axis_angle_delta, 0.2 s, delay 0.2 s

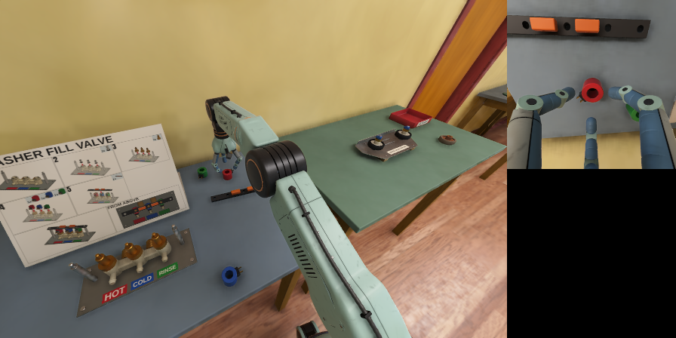R 654 91 1005, 0 0 -100, 50 86 0, 57, tips 0 -36 146, 32 18 146, -32 18 146. Base. Camera 53 182 1516, 70 -25 -67, -33 -94 0

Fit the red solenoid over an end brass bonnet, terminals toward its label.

position: 0.0 0.2 -3.3; rotation: 0.16 -0.88 -0.44 0.1; gripper: 4.8; thumb: 0.0 0.4 0.0; index: -0.4 -0.2 0.0; middle: 0.4 -0.2 0.0
